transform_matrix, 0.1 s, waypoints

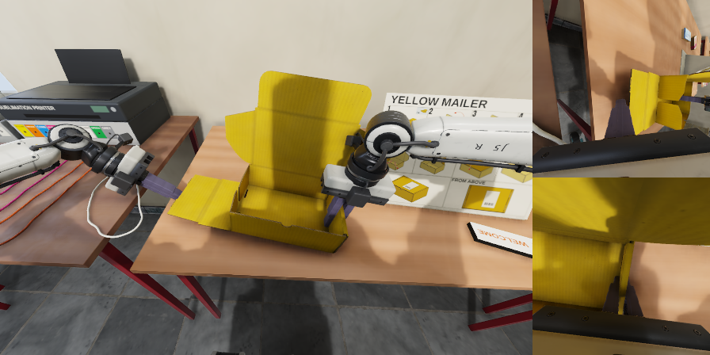R 426 -157 15, 2 10 -99, -14 -99 -10, 9. L 484 258 26, 7 -68 -73, 11 -72 69, 0. Base. Camera 153 3 414, 74 3 -67, 4 -100 0
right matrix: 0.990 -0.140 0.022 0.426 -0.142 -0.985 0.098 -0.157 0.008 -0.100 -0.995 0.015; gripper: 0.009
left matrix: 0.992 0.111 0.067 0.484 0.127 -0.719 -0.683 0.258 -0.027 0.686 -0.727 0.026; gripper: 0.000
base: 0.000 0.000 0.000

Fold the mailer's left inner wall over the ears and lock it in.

right matrix: 0.990 -0.140 0.016 0.427 -0.141 -0.985 0.103 -0.156 0.002 -0.104 -0.995 0.014; gripper: 0.004
left matrix: 0.991 0.111 0.068 0.483 0.127 -0.718 -0.684 0.246 -0.027 0.687 -0.726 0.025
